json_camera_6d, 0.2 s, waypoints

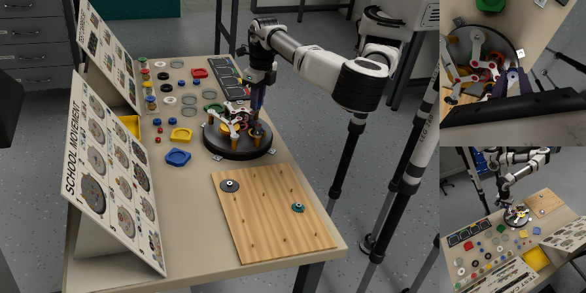R 111 -130 1191, -4 79 61, 61 -46 65, 22. Base. Camera 702, 4 -79 -61
{"arm": {"position": [0.111, -0.130, 1.191], "rotation": [-0.794, -0.390, 0.466, 0.606, -0.465, 0.645], "gripper": 0.022}, "base": [0.000, 0.000, 0.000]}

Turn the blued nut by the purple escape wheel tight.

{"arm": {"position": [0.111, -0.129, 1.190], "rotation": [-0.360, -0.580, 0.731, 0.932, -0.197, 0.304], "gripper": 0.000}, "base": [0.000, 0.000, 0.000]}
